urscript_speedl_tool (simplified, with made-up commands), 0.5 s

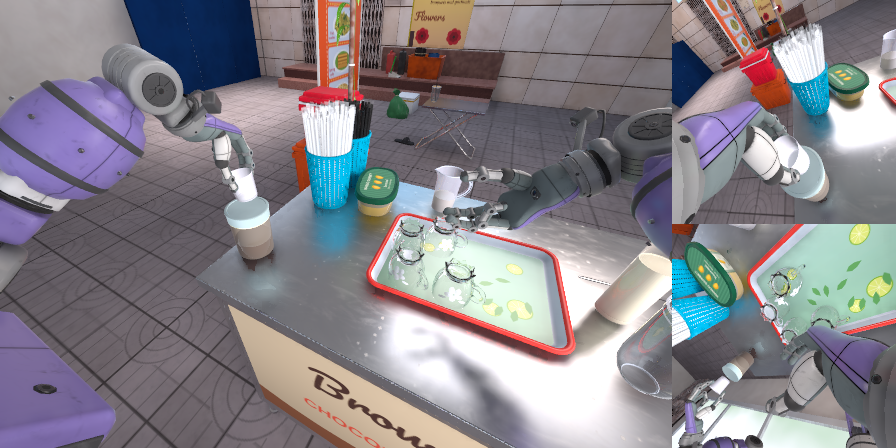R 198 233 369, -100 0 6, 1 98 17, 66, tips 15 6 125, 24 87 125, 6 87 125, -10 40 66. L -192 260 491, 14 99 -2, -14 0 -99, 46, tips 16 -14 125, 23 -74 125, 6 -75 125, -10 -42 57. Camera 454, 0 61 79, 100 0 0

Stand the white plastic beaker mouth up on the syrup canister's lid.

right: speedl(in_tool([0.000, 0.000, 0.000, 0.00, 0.00, 0.00]), a=5)
right: rq_move(80)
right: set_thumb([0.000, 0.000, 0.000])
right: set_index([0.000, 0.000, 0.000])
right: set_middle([0.000, 0.000, 0.000])
right: set_ring([0.000, 0.000, 0.000])
left: speedl(in_tool([-0.005, -0.002, 0.020, 0.00, -0.23, 0.00]), a=5)
left: rq_move(172)
left: set_thumb([0.000, 0.000, 0.000])
left: set_index([0.000, 0.000, 0.000])
left: set_middle([0.000, 0.000, 0.000])
left: set_ring([0.000, 0.000, 0.000])
